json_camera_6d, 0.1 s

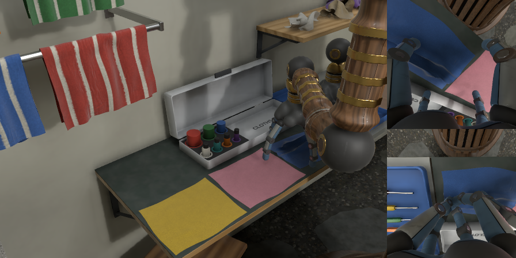R 485 -14 1347, 4 86 52, -99 -4 14, 0, tips 0 -6 182, 13 0 171, 1 7 182, -11 2 173. L 336 60 1264, 5 85 52, 45 45 -77, 189, tips 0 103 179, 105 0 179, 0 -106 179, -106 0 179. Base. Camera 1541, -5 -85 -52
{"right": {"position": [0.485, -0.014, 1.347], "rotation": [-0.140, 0.517, -0.844, -0.989, -0.038, 0.140], "gripper": 0.000, "thumb": [0.000, -0.006, 0.182], "index": [0.013, 0.000, 0.171], "middle": [0.001, 0.007, 0.182], "ring": [-0.011, 0.002, 0.173]}, "left": {"position": [0.336, 0.060, 1.264], "rotation": [0.894, -0.268, 0.360, 0.446, 0.450, -0.774], "gripper": 0.189, "thumb": [0.000, 0.103, 0.179], "index": [0.105, 0.000, 0.179], "middle": [0.000, -0.106, 0.179], "ring": [-0.106, 0.000, 0.179]}, "base": [0.000, 0.000, 0.000]}

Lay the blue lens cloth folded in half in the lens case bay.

{"right": {"position": [0.485, -0.014, 1.347], "rotation": [-0.140, 0.517, -0.844, -0.989, -0.038, 0.140], "gripper": 0.000, "thumb": [0.000, 0.021, 0.166], "index": [0.003, 0.000, 0.165], "middle": [0.000, -0.030, 0.158], "ring": [0.005, 0.000, 0.162]}, "left": {"position": [0.337, 0.060, 1.266], "rotation": [0.909, -0.252, 0.332, 0.414, 0.458, -0.787], "gripper": 0.172, "thumb": [0.000, 0.095, 0.179], "index": [0.093, 0.000, 0.179], "middle": [0.000, -0.095, 0.179], "ring": [-0.094, 0.000, 0.179]}, "base": [0.000, 0.000, 0.000]}
